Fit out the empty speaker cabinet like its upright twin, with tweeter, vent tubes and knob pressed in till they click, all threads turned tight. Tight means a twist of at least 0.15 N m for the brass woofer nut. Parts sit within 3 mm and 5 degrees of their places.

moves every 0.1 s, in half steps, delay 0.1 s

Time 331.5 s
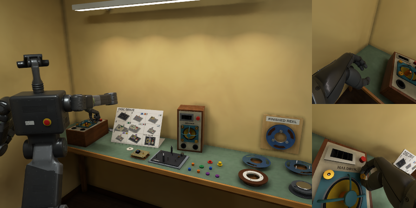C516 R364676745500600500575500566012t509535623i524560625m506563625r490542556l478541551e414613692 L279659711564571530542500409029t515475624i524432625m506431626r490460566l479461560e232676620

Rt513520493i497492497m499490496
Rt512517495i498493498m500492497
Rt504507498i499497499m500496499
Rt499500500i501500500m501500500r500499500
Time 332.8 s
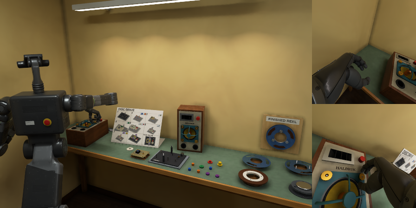C516 R364676745500600500576500565034t515521624i524569625m506570625r490540561l478540555e414613692 L279658711564571530542500409029t515475624i524432625m506431626r490460566l479461560e232676620

R499496497r500500502l501499504
Rr500500502l500500502
R501494498r500500502
R500476500r500500502l500500501
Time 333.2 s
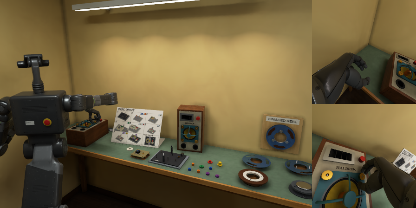C516 R364676745500600500576500565031t515523624i524569625m506570625r490540564l479539559e414613692 L279658711564571530542500409029t515475624i524432625m506431626r490460566l479461560e232676620

R500452500
R501442498e506466502
R501444498
R499462497
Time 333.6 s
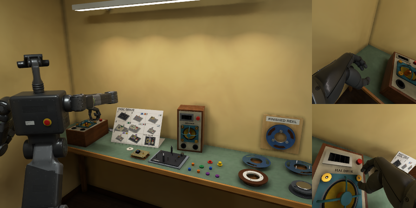C516 R364668745500600500576500565031t515524624i524569625m506570625r490540566l479539560e415609692 L279658711564571530542500409029t515475624i524432625m506431626r490460566l479461560e232676620

hold
R501498498
hold
hold
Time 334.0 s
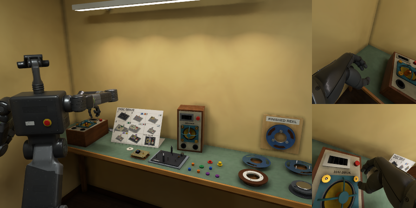C516 R364664745500600500576500565031t515524624i524569625m506570625r490540566l479539560e415607692 L279658711564571530542500409029t515475624i524432625m506431626r490460566l479461560e232676620

hold
hold
R501500498
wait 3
R491488501500492500500
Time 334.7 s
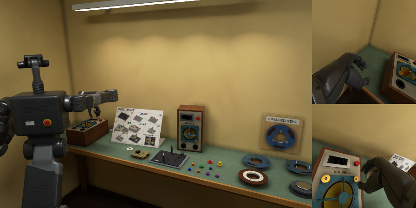C516 R364664745500600500576500565031t515524624i524569625m506570625r490540566l479539560e415607692 L279658711564571530542500409029t515475624i524432625m506431626r490460566l479461560e232676620

R481476506500482500500
R471468510500472500500
R465468513500468500500
R458472516502466501500
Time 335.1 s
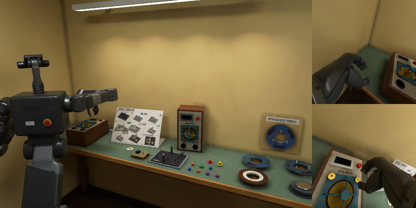C516 R360660746500600500565500576031t515524624i524569625m506570625r490540566l479539560e415605693 L279658711564571530542500409029t515475624i524432625m506431626r490460566l479461560e232676620

R453482519502464501500
R451494518500464500500
R451504518500464500500
R453516517500464500500e485502507
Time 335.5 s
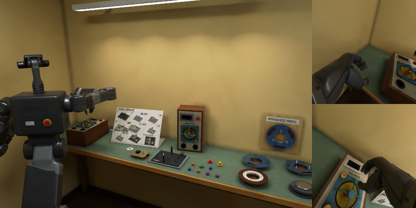C516 R350657750500600500543500590031t515524624i524569625m506570625r490540566l479539560e412603694 L279658711564571530542500409029t515475624i524432625m506431626r490460566l479461560e232676620

R460528515502466501500
R467534513502468501500
R473538509500470500500
R483536504500480500500
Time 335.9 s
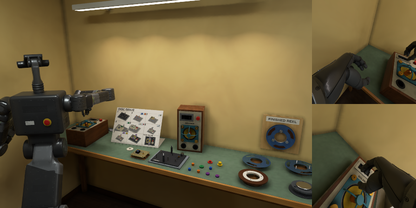C516 R342663754501600500520500598031t515524624i524569625m506570625r490540566l479539560e409605696 L279658711564571530542500409029t515475624i524432625m506431626r490460566l479461560e232676620

R494536500499490502500
R500522500
hold
R501498498502500501500
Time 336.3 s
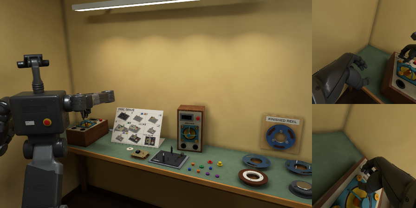C516 R340670755500600499513501599031t515524624i524569625m506570625r490540566l479539560e408609696 L279658711564571530542500409029t515475624i524432625m506431626r490460566l479461560e232676620

hold
hold
R501508498500492500500
R501518498500482500500t500504500i500498500m500498500r500500499l500500499
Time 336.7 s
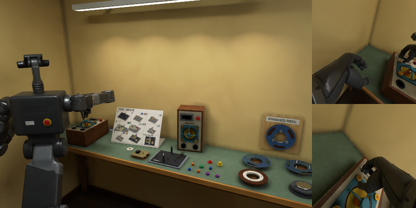C516 R340670754500600500512500599031t515524624i524569625m506570625r490540566l479539560e408609695 L279658711564571530542500409029t515475624i524432625m506431626r490460566l479461560e232676620

R503520499500480500500t500502500i500499500m500499500r499500500l501500500
R503516499500478500500t500504500i500498500m500498500l500500499
R501510496500454500500t500499500i500500501m500500501r500500501l500500501e528492487
R501502496500426500500t500499500i500500501e536484484
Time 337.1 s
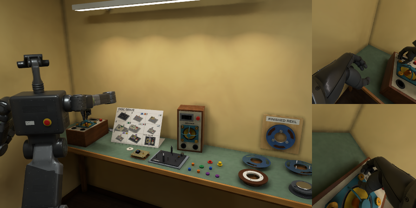C516 R340674754500600499495501600026t515527624i524568625m506568625r490540566l479539559e411611694 L279658711564571530542500409029t515475624i524432625m506431626r490460566l479461560e232676620

R503496499500418500500i500501500
R502494501502422501500i500500499m500500499e524480488
R502496501502426501500m500500499l500500499
R502496501502430501500
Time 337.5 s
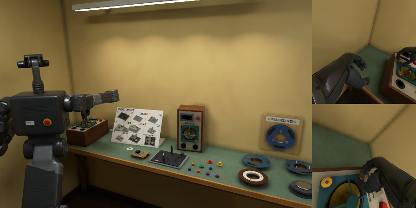C516 R340674754500600500442501581028t515525624i524568625m506568625r490540566l479539560e417608691 L279658711564571530542500409029t515475624i524432625m506431626r490460566l479461560e232676620

R502498501500432500500
R500498500500432500500
R498498499500428500500e473550509
R499498497500422500500
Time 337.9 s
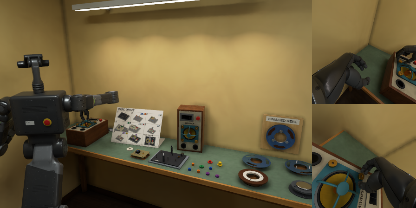C516 R341674755500600500407500537028t515525624i524568625m506568625r490540566l478539559e415613692 L279658711564571530542500409029t515475624i524432625m506431626r490460566l479461560e232676620

R501500498500416500500
R498498499502420501500t500503500i500497500m500497500
R499502497502450501500t500504500i500492500m500496500
R499502497t500504500i500496500m500496500
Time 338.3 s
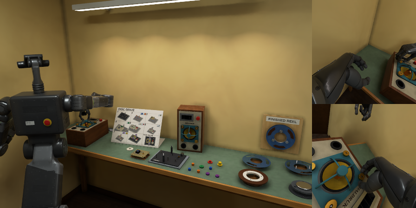C516 R340674755499600500401499489026t515527624i524567625m506567625r490540566l478539559e405618695 L279658711564571530542500409029t515475624i524432625m506431626r490460566l479461560e232676620

R503502499501498498500t500504500i500496500m500495500
R503502499t500504500i500501500m500496500
R503500499501504498500m500496500
R503500499500516500500t500499500i500499500m500499500
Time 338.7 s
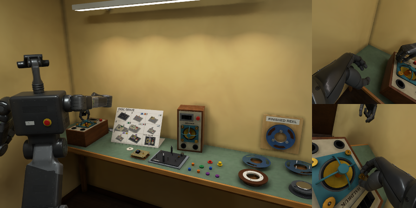C516 R340675755500600500401500486018t515531624i524564625m506563625r490540566l478539559e403618696 L279658711564571530542500409029t515475624i524432625m506431626r490460566l479461560e232676620

R503498499500550500500t500505499i499495499m500497499r500500499e550492480
R501498498502582501500t501508498m500496498r500500497l501500497e568460478
R501496496502582501500t501509498i499495499m500495498e558434481
R502496494501572503500t501510497i499494498r500500497e536432490
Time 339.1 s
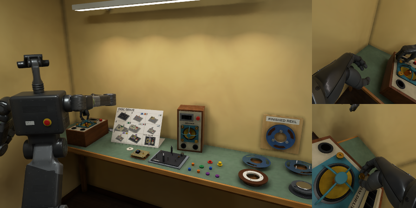C516 R340675755501600500404501527016t515532624i524563625m507562625r490540565l479539558e411615693 L279658711564571530542500409029t515475624i524432625m506431626r490460566l479461560e232676620

R500496496499564502500t502511497i499493498m499494498r500500497l501501497
R498496495499562502500t502512496i499492497m499493497r500500497e504442500
R498496495500560500500r500500497 Le496498500
R498496495500558500500r500500497l500500498
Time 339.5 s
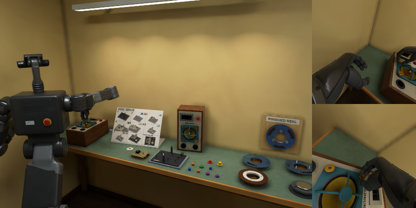C516 R341675755500600500426500567015t514533624i524563625m506562625r490540561l479540555e416602692 L279658711564571530542500409029t515475624i524432625m506431626r490460566l479461560e232676620

R498496495500558500500l500500498e486482503
R498496495500564500500t503512496r500501497l500500498
R497496497500580500500
R497496497500592500500e456508522
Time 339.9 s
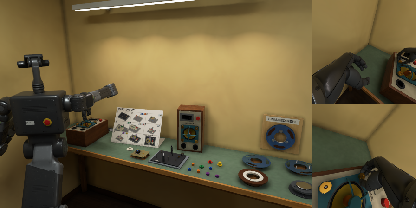C516 R341676754500600499471501596014t514533624i524563625m506562625r491541557l479540552e412598694 L279658711564571530542500409029t515475624i524432625m506431626r490460566l479461560e231676620

R496496499500602500500r499501499l500501499
R496496499500610500500
R496496500501616498500e405518531
R496496500501616498500r500502499l500501499
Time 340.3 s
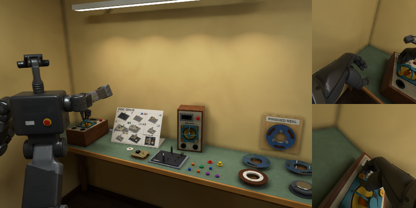C516 R340676754499600500536501593014t515532624i524563625m506561625r490541557l479541551e402600698 L279658711564571530542500409029t515475624i524432625m506431626r490460566l479461560e231676620

R497494501501616498500e394522520
R498494499500612500500
R498496499498574499500
R499496497498532499500
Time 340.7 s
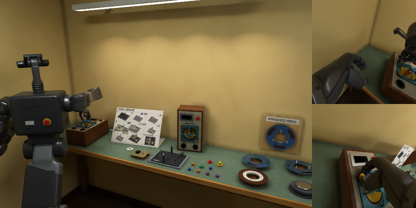C516 R340676754500600501592500540015t514532624i524562625m506561625r490543556l478542550e382605702 L279658711564571530542500409029t515475624i524432625m506431626r490460566l479461560e231676620

hold
hold
R500494500t503511497i499495499m500496498
R500490500500496500500t501504499i500498499m500498499
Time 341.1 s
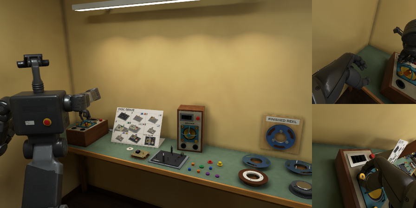C516 R340675754500600500594500534015t514532624i524562625m506561625r490543556l478542550e379607702 L279658711564571530542500409029t515475624i524432625m506431626r490460566l479461560e231676620

R498488499500484500500t500499500i500501500m500501500
R499488497500466500500t500499500i500501500m500501500
R501492498500436500500t500498500i500502500m500502500
R501498496498410499500t500497500i500502500m500502500e576472490
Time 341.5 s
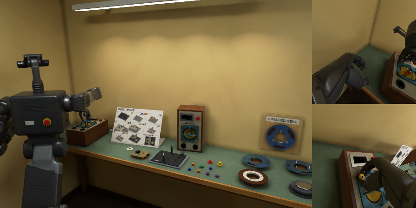C516 R340674755500600501586499550017t514531624i524563625m506563625r490543556l478542550e381605702 L279658711564571530542500409029t515475624i524432625m506431626r490460566l479461560e231676620

R504498495498400499500t500496500i500503500m500503500
R504498495500396500500i500502500m500503500e587476479
R503498497499398502500m500503500r500499502l500499501
R501498496499396502500t501499500i500501500r500497503l500498505
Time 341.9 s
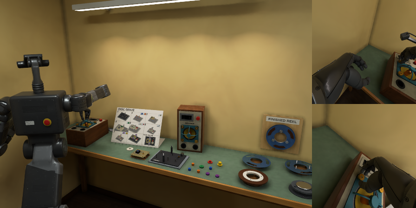C516 R340674754500600500522500598024t513527624i524566625m506566625r490543556l478542551e403599698 L279658711564571530542500409029t515475624i524432625m506431626r490460566l479461560e231675620

R503498497500400500500t501499500i500502500r500498506l500499504e568490472
R503496499502406501500r500499504l501498504
R502498501500418500500m501501500l501499504e528480483
R501496503499434502500t501499501r500500502l501499504
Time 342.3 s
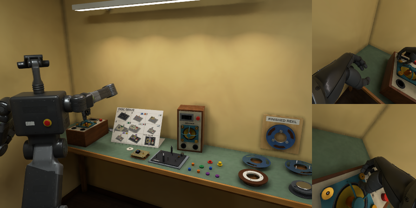C516 R340674754501600500461500592027t514526624i524568625m506568625r490541561l478540555e412598694 L279659711564571530542500409029t515475624i524432625m506431626r490460566l479461560e231676620

R501498503499442502500r500500502l500500503
R502498501500444500500r500500502
R502498501503444499500r500500502l500500501
R500498500502444501500r500500502e508554496
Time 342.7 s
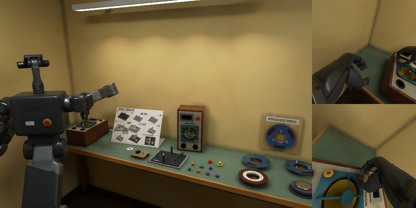C516 R340674754501600499426501568028t515525625i524568625m507568625r490541564l478539559e415597693 L279658711564571530542500409029t515475624i524432625m506431626r490460566l479461560e231676620

R501500498500444500500r500500502e504574495
R503498499500436500500e490582498
R502500501501422498500e462582509
R500500500500420500500t500505500i500498501m500496500
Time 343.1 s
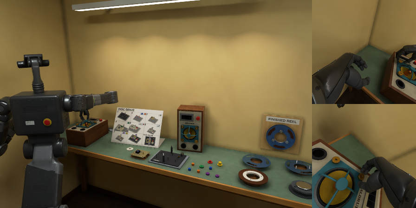C516 R341674755500600500404500529028t515525625i524568625m507568625r490540566l479539559e415610692 L279659711564571530542500409029t515475624i524432625m506431626r490460566l479461560e231676620

R497500497500450500500t500506500i500492501m500495500
R499500497t500506500i500496500m500495500
R501504498t500505500i500493500m500495500
Rt500502499i500497499m500499499
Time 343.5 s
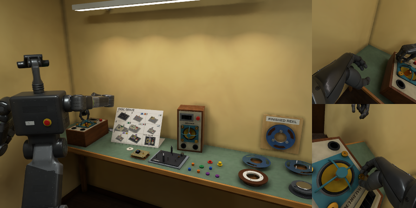C516 R340675755500600500400500500018t515531625i524563626m507564625r490540566l479539559e407617695 L279658711564571530542500409029t515475624i524432625m506431626r490460566l479461560e231676620

R501502498500502500500t500507498i499494499m499497499r500500499l500500499
R503500499500512500500t501513496i498493498m499495498r500500497l501500497
R503498499502542501500t501515495i498492497m500494497
R501498498502568501500m500494498r500500497e553476477
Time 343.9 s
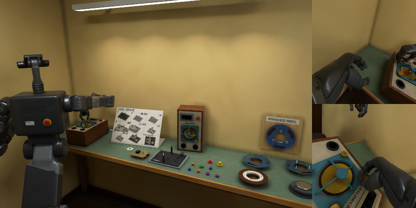C516 R340675755500600500401500513014t515533624i524562626m506562625r490540563l479539557e410617693 L279658711564571530542500409029t515475624i524432625m506431626r490460566l479461560e231676620

R501498498500576500500r500500497l501501497
R501498498500572500500t502509498i499494498m500497499
R499498497500568500500i499493498m500496498r500500497e519458494
R499498497499568502500r500500497l500500498
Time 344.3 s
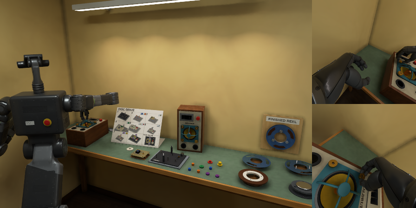C516 R340675754501600500417501556014t515533624i524562625m506563625r490540561l479540554e416612691 L279658711564571530542500409029t515475624i524432625m506431626r490460566l479461560e231676620

R499498497499568502500t502510497l500500498
R499498497499568502500r500501497
R499498497500570500500t502511496i498493498m500495498l500501499e484502509
R499498497500584500500t503512496i498492498m500494498l500501499
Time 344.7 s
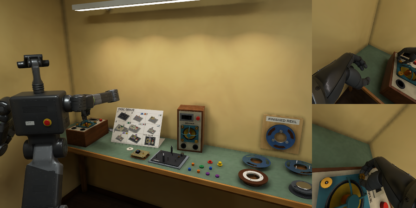C516 R340675754500600499453501588014t514533624i525562625m506563625r491541557l479540552e417607691 L279658711564571530542500409029t515475624i524432625m506431626r490460566l479461560e231676620

R498498499500596500500t503513496i498491497m500493498r499501499e450512524
R498498499500606500500l500501499
R498498499500608500500r499501499e417512533
R498498499500608500500r500502499
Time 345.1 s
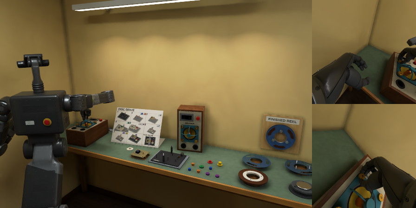C516 R340675754500600500531500595014t515533624i524561625m506562625r490542556l478542551e403610697 L279659711564571530542500409029t515475624i524432625m506431626r490460566l479461560e231676620

R500498500500610500500
R500498500500610500500e399518520
R500498500500604500500
R501498498500570500500
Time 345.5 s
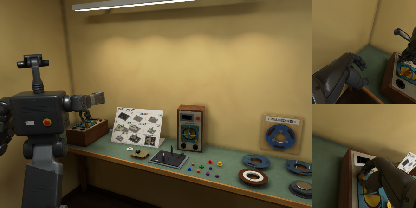C516 R340675755500600500585500553014t514533624i524561625m506562625r490543556l478542551e388614701 L279659711564571530542500409029t515475624i524432625m506431626r490460566l479461560e231676620

R501498498500528500500
hold
hold
R501496498t503511497i498494498m500496498
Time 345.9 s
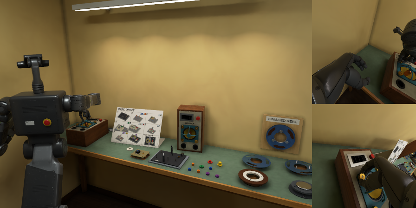C516 R340675755500600500594500534014t514533624i524561625m506562625r490543556l478542551e380615701 L279658711564571530542500409029t515475624i524432625m506431626r490460566l479461560e231676620

R501492498500496500500t501504499i499498499m500498499
R501492498500484500500t500499500i500501500m500501500
R501492498500466500500m500501500
R501492498500436500500t500498500i500501500m500501500e557480496
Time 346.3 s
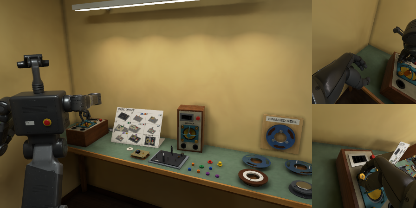C516 R340675755500600500589500545017t515531624i524563625m506564625r490543556l478542551e383615701 L279658711564571530542500409029t515475624i524432625m506431626r490460566l479461560e231676620

R501494496500410500500t500498500i500502500m500502500e581478490
R504498495500398500500t500495500i500505500m500504500r500499501l500500501
R503500497499398502500t500495500r500498504l500499504e592482477
R503500497499398502500r500499503l500499503
